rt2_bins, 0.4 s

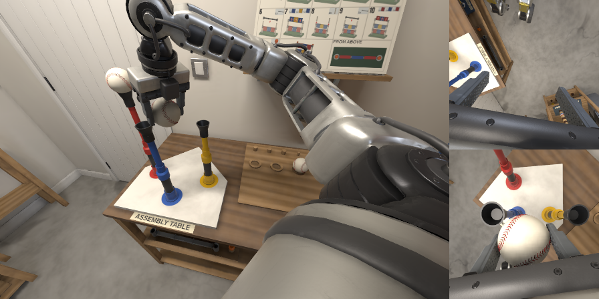R 471 -192 401, 30 0 -95, 0 -100 0, 72. L 292 177 570, 0 0 -100, 0 100 0, 110. Base. Head -43 40. Camera 102 -58 585, 56 -52 -64, -68 -73 0

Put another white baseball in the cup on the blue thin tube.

0 160 164 141 128 127 157 112 128 128 128 128 128 128 0 128 128 128 128 128
